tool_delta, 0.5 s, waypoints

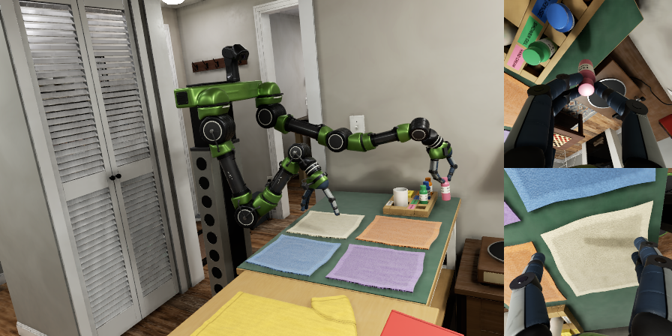R 204 515 1443, 0 100 0, -74 0 68, 126, tips 0 -75 146, 12 74 147, -12 74 147. L 742 485 1556, 11 99 -8, 99 -10 9, 14, tips 0 15 145, 12 -16 147, -12 -15 146. Base. Camera 1437, -3 22 98, 99 12 0

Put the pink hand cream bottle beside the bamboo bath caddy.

R500500500t500500500i500500500m500500500 L460425484502502500486t500491497i500509497m500509497 B500500500
